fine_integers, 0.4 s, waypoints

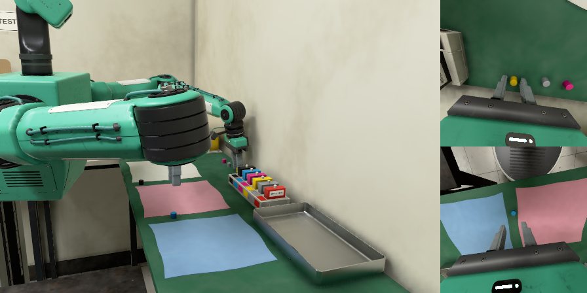R 400 -98 111, 0 0 -100, -23 97 0, 34. L 630 274 19, 13 3 -99, -22 98 0, 29. Base. Camera 409 -997 428, 12 96 -25, 99 -11 2
40025,-9828,11102,-3598,31209,-7,3412,63049,27436,1857,-3336,29887,270,2924,0,0,0

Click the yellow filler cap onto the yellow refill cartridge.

40012,-9830,11102,-3597,31207,-11,3411,63054,27383,1499,-3336,29882,271,2924,6,4,1
